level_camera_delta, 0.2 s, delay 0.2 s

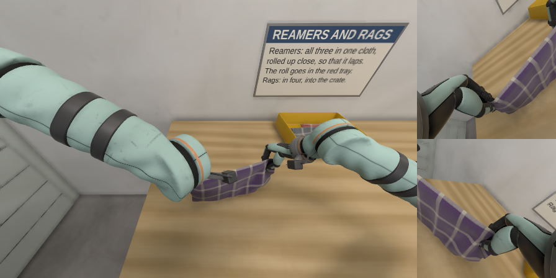R 179 366 303, -17 98 -6, -31 0 95, 0, tips 11 38 102, 19 44 105, 3 44 105. L -39 339 237, 6 100 1, 21 0 -98, 0, tips 11 -32 104, 19 -41 105, 3 -44 103. Base. Head 0 30. Camera 490, 0 64 77, 100 0 0

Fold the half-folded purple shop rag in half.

R497521509498500498500t505522489i496482491m501490495 L494521519496499499500t506472486i496520489m500504498 B500500500 E500499
